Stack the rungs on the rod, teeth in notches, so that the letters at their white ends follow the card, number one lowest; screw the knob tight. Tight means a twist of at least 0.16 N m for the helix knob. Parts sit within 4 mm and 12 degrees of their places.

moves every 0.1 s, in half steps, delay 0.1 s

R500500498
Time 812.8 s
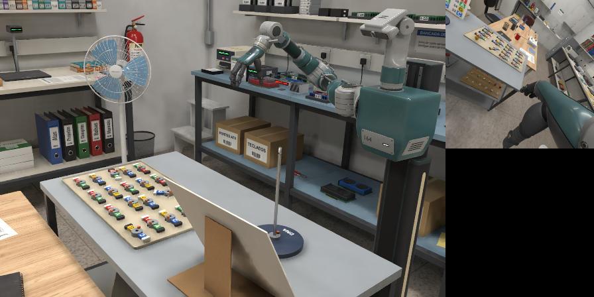C519 R529580682501600500414501448096t515488623i521606624m504606625r487607622l472604602e608578728

R500496498
R500486498e502488500
R502472498e502474500
R502460498e502462500
R503450497e498456500
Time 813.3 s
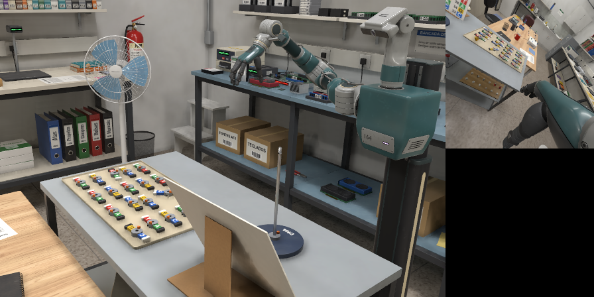C519 R529577682501600500414501448096t515488623i521606624m504606625r487607622l472604602e608573728

R501444496e494454499
R500450498e496458499
R500460498e500462500
R500464498e502464500
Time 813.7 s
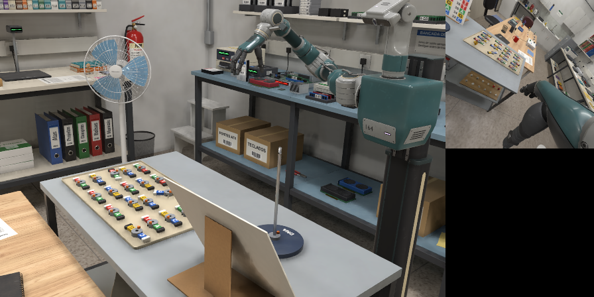C519 R529567682501600500414501448096t515488623i521606624m504606625r487607622l472604602e607565728

R502466498e502466500
R502464498e502466500
R503462497e502464500
R501460496e500462500
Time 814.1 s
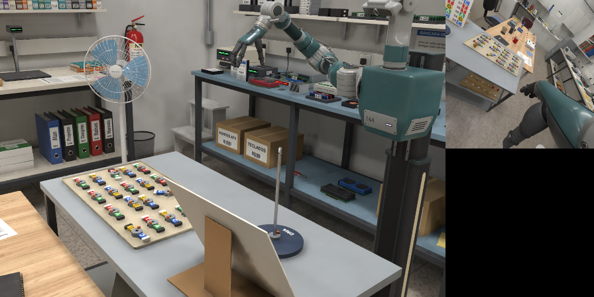C519 R529560682501600500414501448096t515488623i521606624m504606625r487607622l472604602e607557728

R500462498e500462500
R500460498e500462500
R502460498e502462500
R503460497e502462500
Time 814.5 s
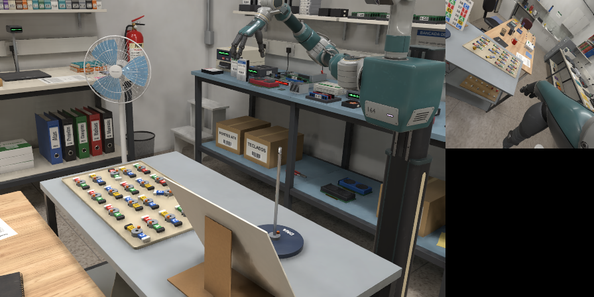C519 R529552682501600500414501448096t515488623i521606624m504606625r487607622l472604602e607550728

R500462498e502462500
R500462498e502462500
R500462498e502462500
R503462497e502462500
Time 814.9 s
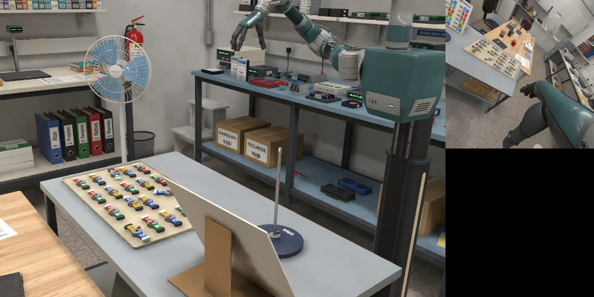C519 R529544682501600500414501448096t515488623i521606624m504606625r487607622l472604602e607542728

R503468497e506462501
R502480498e510472502
R500492498
hold
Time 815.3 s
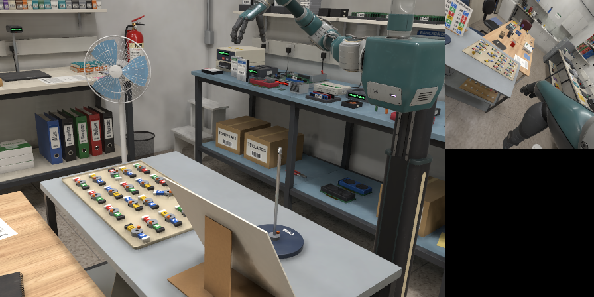C519 R529539682501600500414501448096t515488623i521606624m504606625r487607622l472604602e609536728

hold
hold
hold
B500499501
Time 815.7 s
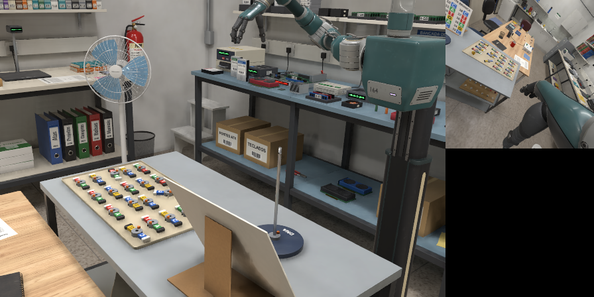C519 R529539682501600500414501448096t515488623i521606624m504606625r487607622l472604602e608536728

B502495506
B504490515
B507483524
B509477533
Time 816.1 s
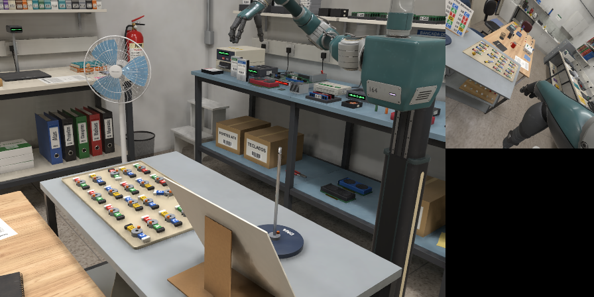C519 R525539680501600500416500445096t515488623i521606624m504606625r487607622l472604602e602536729

B512471540
B514466548
B516462554
B518459559
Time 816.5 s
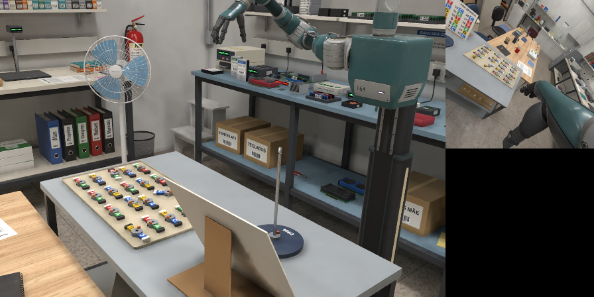C519 R506539672501600500424500435096t515488623i521606624m504606625r487607622l472604602e577536729

B520456563
B521453567
B521451570
B522451571
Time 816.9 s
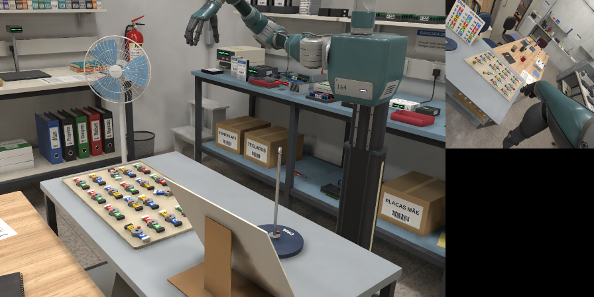C519 R481539655501600500437501422096t515488623i521606624m504606625r487607622l472604602e540536725

B522451572
B522451571
B521452569
B520454565
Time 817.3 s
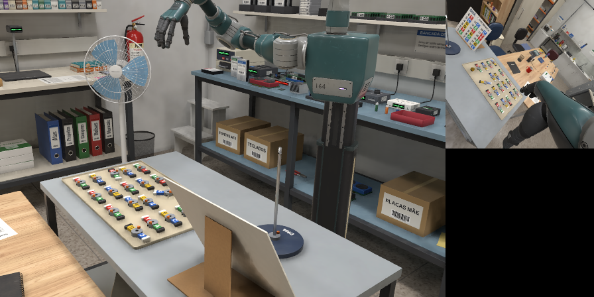C519 R459539632501600500453501411096t515488623i521606624m504606625r487607622l472604602e503536712

B519457562
B517460557
B515464551
B513469544
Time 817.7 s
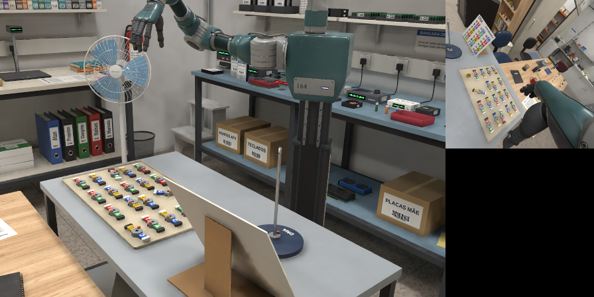C519 R444539611501600501468501405096t515488623i521606624m504606625r487607622l472604602e475536697

B511475537
B508480529
B505486520
B503492511
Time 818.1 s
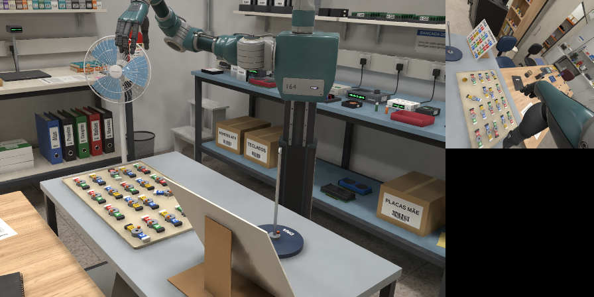C519 R438539598501600501477501403096t515488623i521606624m504606625r487607622l472604602e461536686

hold
hold
hold
hold
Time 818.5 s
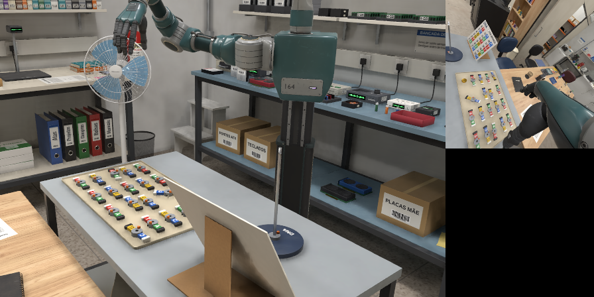C519 R438539597500600501477501403096t515488623i521606624m504606625r487607622l472604602e460536686

hold
hold
hold
hold
E499501
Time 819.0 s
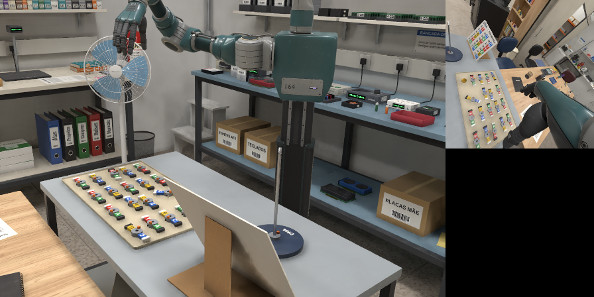C519 R438539597501600501477501403096t515488623i521606624m504606625r487607622l472604602e460536686

E489515
E471539
E455561
E451565
E463548
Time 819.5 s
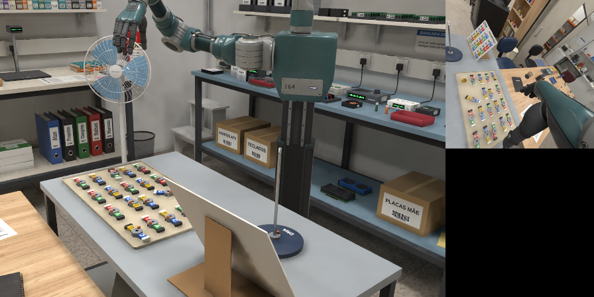C519 R438539597501600501477501403096t515488623i521606624m504606625r487607622l472604602e460536686

hold
hold
hold
hold
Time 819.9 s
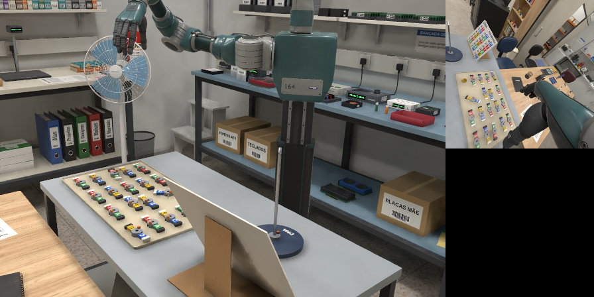C519 R438539597501600501477501403096t515488623i521606624m504606625r487607622l472604602e460536686

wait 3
Ri499500500m500493500r500499500
Ri497500500m500467494r500480501l501492504
Ri495500500m501445473r501448487l503463506
Rm502451457r502438457l507439486
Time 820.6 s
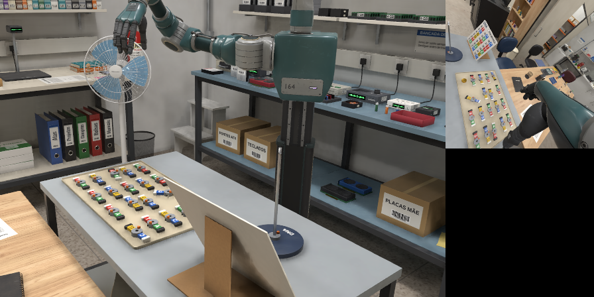C519 R438539597501600501477501403084t515488623i518605624m504569616r488579621l473590608e460536686

Ri497500500m502475462r502461448l506449460
Rm501493480r502488463l504476457
Rm500498493r501499488l500497472
Rm500499495r500500498l500500492
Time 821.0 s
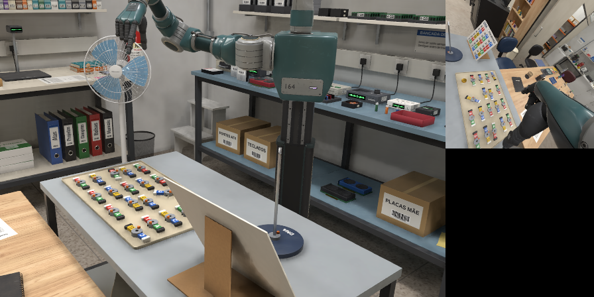C519 R438539597500600501477501403072t515488623i515605624m506544578r490540569l479539564e460536686

Rr500500498l501500498
Rl500500498
R503496494r500500498l500500498
R506494489501498501500
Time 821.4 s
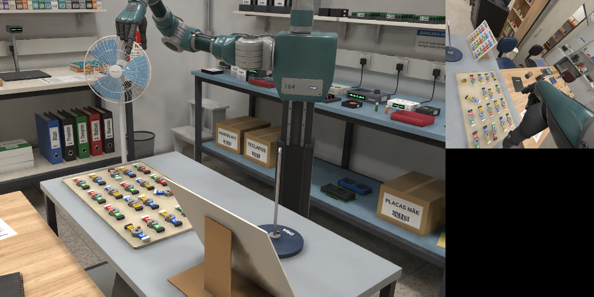C519 R438539597500600501477501403072t515488623i515605624m506543575r490540567l479539560e460536685

R507490482501496504500r500500499l500500499e493486487
R510488476503496506500e492484486
R513486470503496506500e487484479
R516486465503494506500e485484473
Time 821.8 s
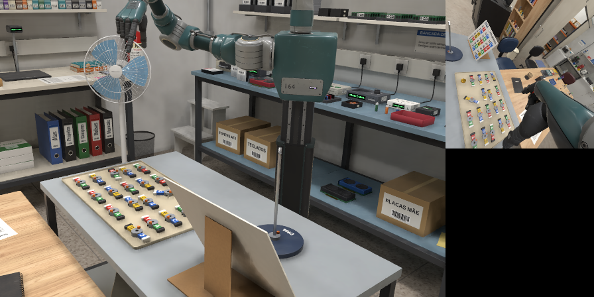C519 R439537593497600502480502402072t515488623i515605624m506543575r490540566l478539560e458533682

R516486459501494507500e483484469
R517486455501492507500e481486463
R520488449501492504500e479488459
R523492446500490503500e479490456
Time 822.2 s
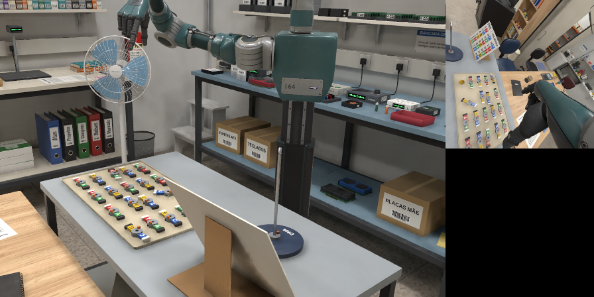C519 R442534584493600503485502401072t515488623i515605624m506543575r490540566l478539559e454530674

R526494444500490503500e479492453
R529498444499490501500e478502452
R530502442499490499500e478508449
R529506444496490496500e479516450
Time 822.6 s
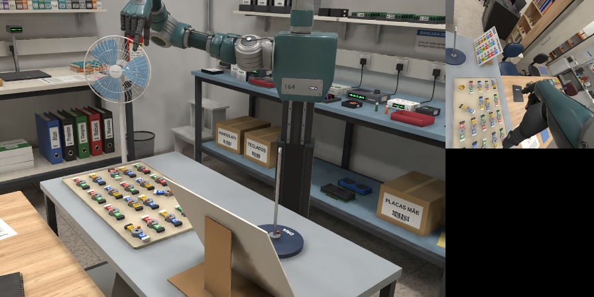C519 R446534573492600502492502400072t515488623i515605624m506543575r490540566l478539559e449530664

R526512447496492493500e481524452
R525514451494494491500e482532453
R520520455494496489500e485540456
R517522461494498486500e488546462
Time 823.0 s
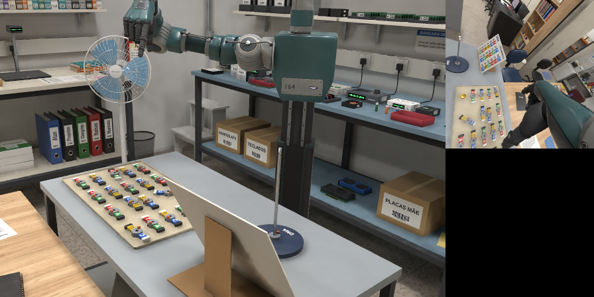C519 R451538563498600499496499400072t515488623i515605624m506543575r490540566l478539559e446535655

R510526468495500483500e488556465
R503528475493504482500
R496532484492506480500
R489536489493510479500e503562494
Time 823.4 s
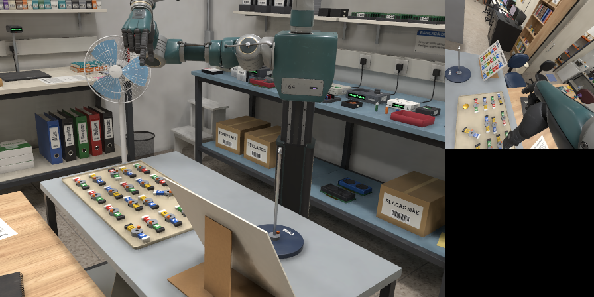C519 R452544557511599494494495400072t515488623i515605624m506543575r490540566l478539559e444553643

R482540501496512482500e508514548
R477538514496516482500e509520547
R470544521496518479500e512552527
R464544524497520480500e514556523
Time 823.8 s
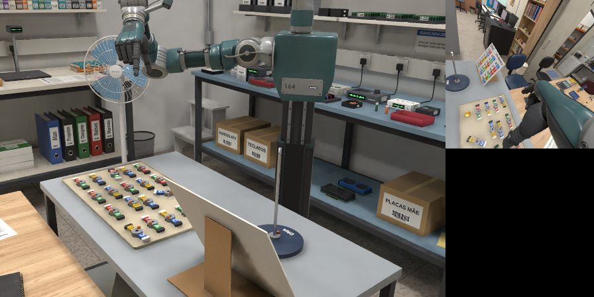C519 R447552559524597490483493402072t515488623i515605624m506543575r490540566l478539559e445559650

R463540528499520484500e517552528
R463538536500522486500e518544533
R463534542500522486500e519538534
R464532543500522489500e519534534
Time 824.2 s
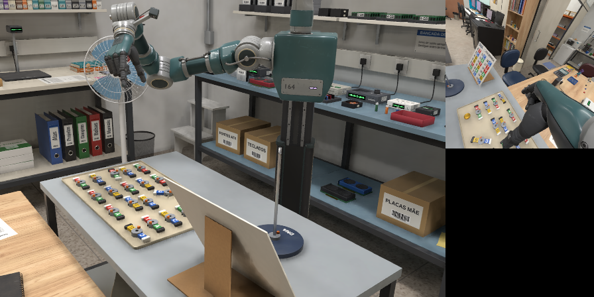C519 R439559565533593484468495405072t515488623i515605624m506543575r490540566l478539559e449568656

R467530544500520492500e519528534
R470526544501518493500e518522533
R473520541501518493500e517514531
R477516537503516494500e514512528
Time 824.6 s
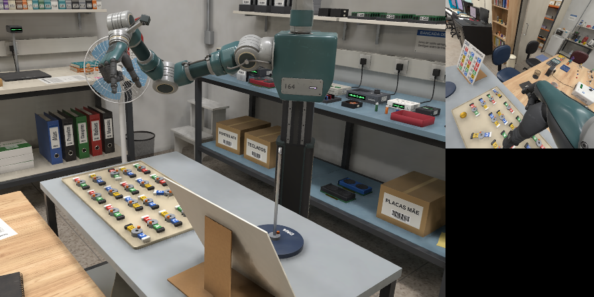C519 R433565573536591480455498411072t515488623i515605624m506543575r490540566l478539559e453573663

R481514532501512496500e511506523
R486510525501508499500e510506518
R491506517501506499500
R498502510
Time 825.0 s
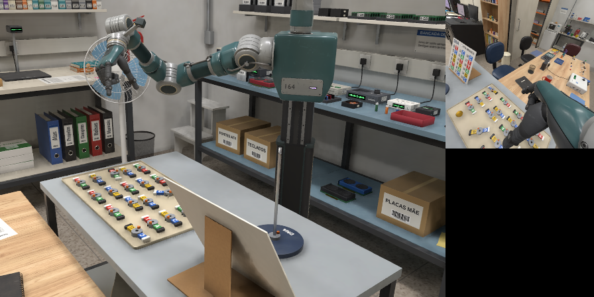C519 R429567579536591478449500414072t515488623i515605624m506543575r490540566l478539559e455574667

R501500504500502500500
hold
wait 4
R506498500
hold
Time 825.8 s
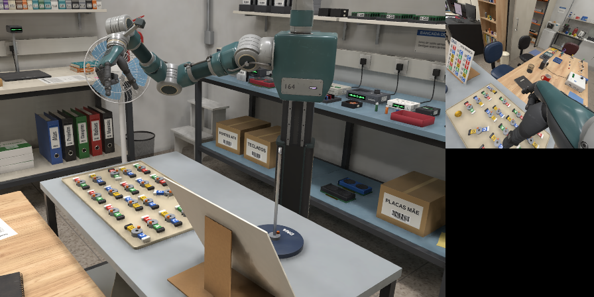C519 R429567579536591478448500414072t515488623i515605624m506543575r490540566l478539559e455574667

hold
hold
R500516508t500503501i500492502
R493536515t500508501i500487501
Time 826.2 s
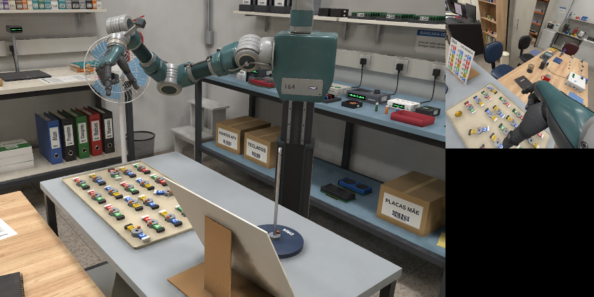C519 R429568579536591478448500414070t515488623i515603625m506543575r490540566l478539559e455575667

R484570530501498499500t500511501i500485501
R477598539500496500500t500512500i500489500e537546526
R471620548500494500500t500512500i500488500e546552533
R468628551501492501500t500512500i500488500e545548529
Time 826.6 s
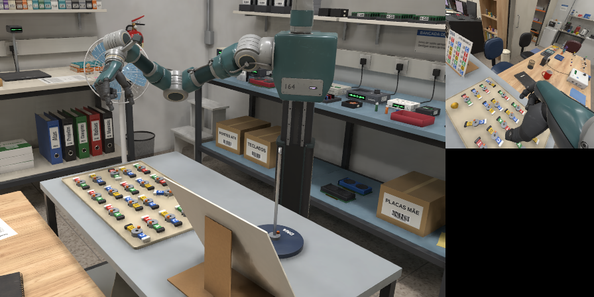C519 R424586586537590479451500413046t515503624i515585626m506543575r490540566l478539559e462584672

R468630551501490501500t500513500i500489500e541544519
R468630548500490500500t500512500i500495500e535538513
R468630548500492500500t500503500i500495499
R470630546501492501500t501516497i502480495m500500497r500501498l501501498
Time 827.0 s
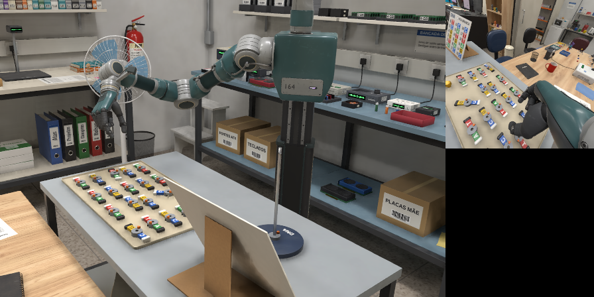C519 R418612596539590482456500410027t515517624i515574625m506543575r490540566l478539559e470592675

R477622539t500501500i500499500m500501500r500501500l501500500
R484608527500496503500t500508499i500496500m500501500r500501500
R494576514t499496501i499510502m500500501r500500501l500500501
R499544504
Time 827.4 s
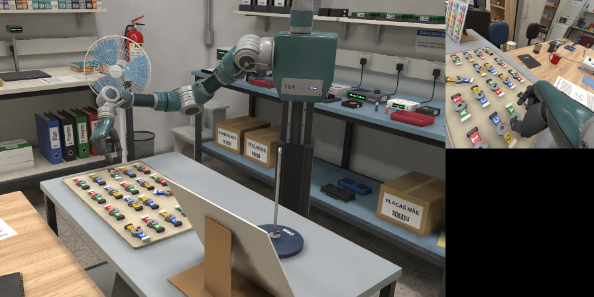C519 R414634602539591483459500409018t515524624i516568625m506544574r490541566l479539559e474597674

R503516500
hold
R501498499
hold
hold
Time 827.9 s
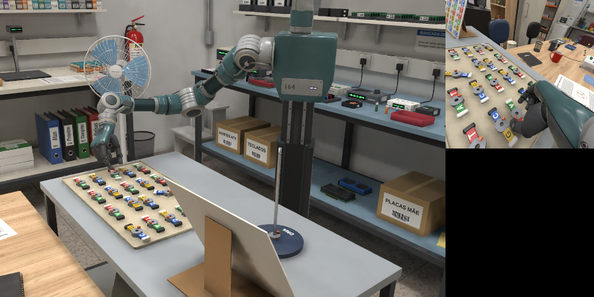C519 R414636603538591483459500409024t515520624i515574625m506544574r490540566l479539559e474598673

R500514497
R497528494
R499532496
R500524497
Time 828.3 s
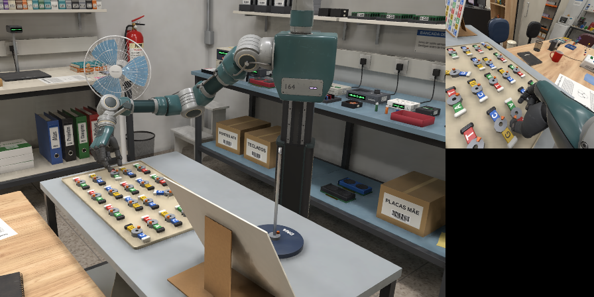C519 R413640602538591483459500409024t515520624i515574625m506543574r490540566l479539559e474599672

R503514500500502500500
hold
hold
hold
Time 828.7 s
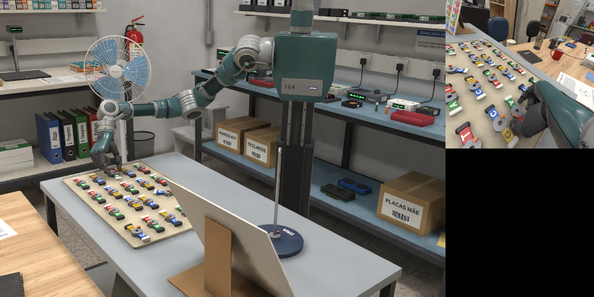C519 R413642602538591483459500409024t515520624i515574625m506543574r490540566l479539559e474600671

hold
R503502500
hold
R503504500
R501504499
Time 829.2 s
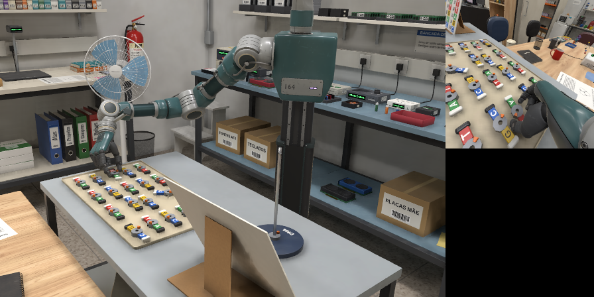C519 R413643602538591483459500409024t515520624i515574625m506543574r490540566l479539559e474600671

R501504499
R503504500
R503504500
R503504500
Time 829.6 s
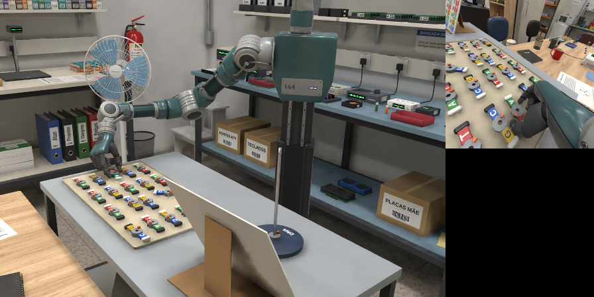C519 R413644602538591483459500409024t515520624i515574625m506543574r490540566l479539559e474600671

R503498500
hold
hold
hold
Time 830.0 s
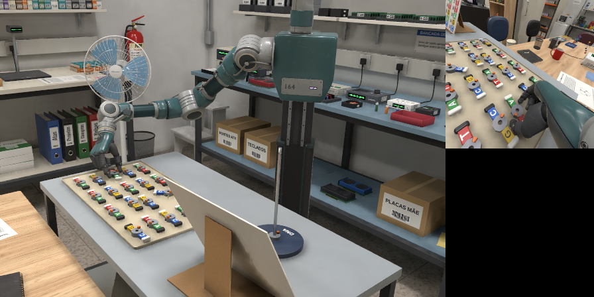C519 R413643602538591483459500409024t515520624i515574625m506543574r490540566l479539559e474600671

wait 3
R503498500500498500500t500504500i500498500
Rt500506500i500492500
Ri500490500
Rt500504500i500495500
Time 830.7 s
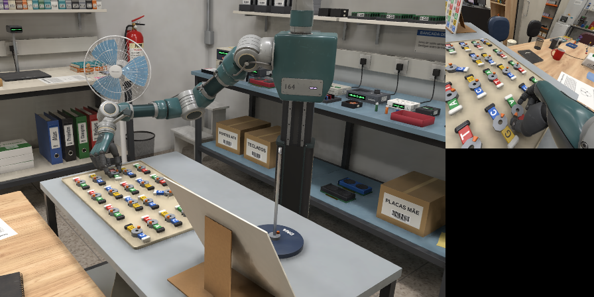C519 R413643602538591483459500409016t515525624i515567625m506543574r490540566l479539559e474600671

Rt500504500
Rt500504499i500496499
Rt501507498i501490497m500500498r500500497l500500498
Rt501511497i502486496m500500497
R503498500m500500497r500500497l501500497
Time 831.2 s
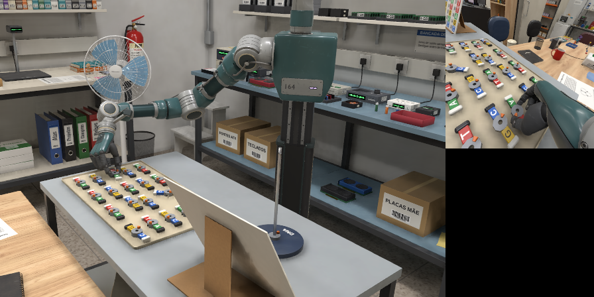C519 R413643602538591483459500409013t515526624i515565625m506543573r490540564l479539558e474600671

R503488500t501512497m500500497r500500497
R503474500m500500497l501501498
R509444494m500500497r500500497l500500498
R521422485
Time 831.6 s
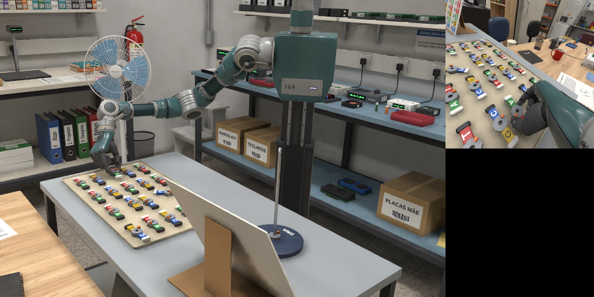C519 R413640602538591483459500409013t515526624i516565625m506544569r491540561l479540555e474599672

R547414462m500500497r500500497l500500498
R570424440
R588434425499498499500m500500497r499501498l500501498
R596442418
